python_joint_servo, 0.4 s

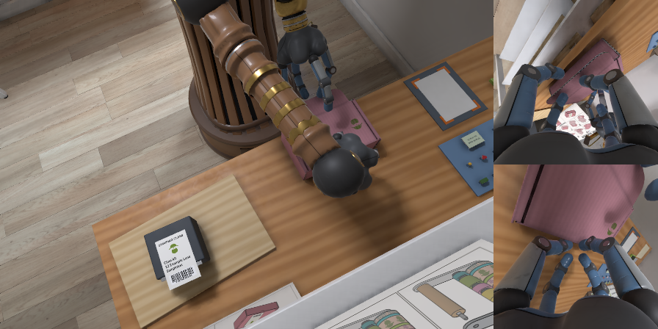R joints -16 32 8 56 24 -96 -67, 682 22 877, -23 44 -87, 27 88 38, 24, tips 0 -22 179, 21 1 179, 0 22 179, -22 0 179. L joints -52 -20 6 114 -28 -66 -38, 483 31 883, 65 -1 -76, 1 100 -1, 43, tips 0 23 175, 43 0 179, -2 -40 182, -85 0 179. Torso joints 569. Base. Camera 837 -270 1601, -33 8 -94, 42 91 -7
right.servo_j([-0.277, 0.551, 0.136, 0.972, 0.425, -1.679, -1.166])
right.gripper.move(0.024)
right.move_thumb(0.000, -0.022, 0.179)
right.move_index(0.021, 0.001, 0.179)
right.move_middle(0.000, 0.022, 0.179)
right.move_ring(-0.022, 0.000, 0.179)
left.servo_j([-0.906, -0.350, 0.101, 1.988, -0.495, -1.159, -0.671])
left.gripper.move(0.043)
left.move_thumb(0.000, 0.023, 0.175)
left.move_index(0.043, 0.000, 0.179)
left.move_middle(-0.002, -0.040, 0.182)
left.move_ring(-0.085, 0.000, 0.179)
torso.move(0.569)
base.move(0.000, 0.000, 0.000)

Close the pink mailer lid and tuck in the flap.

right.servo_j([-0.278, 0.546, 0.136, 0.978, 0.423, -1.677, -1.164])
right.move_index(0.023, -0.003, 0.180)
left.servo_j([-0.910, -0.355, 0.089, 1.970, -0.540, -1.136, -0.640])
left.gripper.move(0.036)
left.move_thumb(0.000, 0.023, 0.176)
left.move_index(0.042, 0.000, 0.179)
left.move_middle(0.006, -0.032, 0.179)
